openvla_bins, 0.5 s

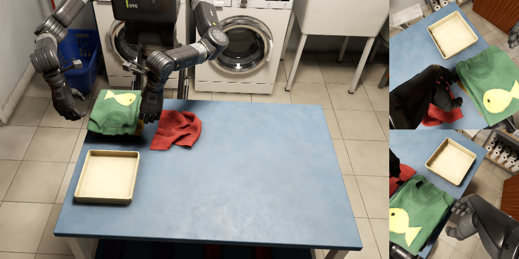R -412 -84 1317, 25 19 95, 5 98 -21, 42, tips 15 18 125, 21 75 125, 4 76 125, -13 76 121, -28 78 109. L -184 -75 1314, -24 17 96, 13 -97 21, 42, tips 15 -18 124, 21 -75 125, 4 -76 125, -13 -75 122, -28 -78 109. Base. Camera 1034, 2 -69 -73

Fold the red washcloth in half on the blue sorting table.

119 122 117 90 127 129 111 128 128 128 128 128 128 128 128 128 128 128 128 128 128 128 136 124 116 90 126 130 111 128 128 128 128 128 128 128 128 128 128 128 128 128 128 128 128 128 128
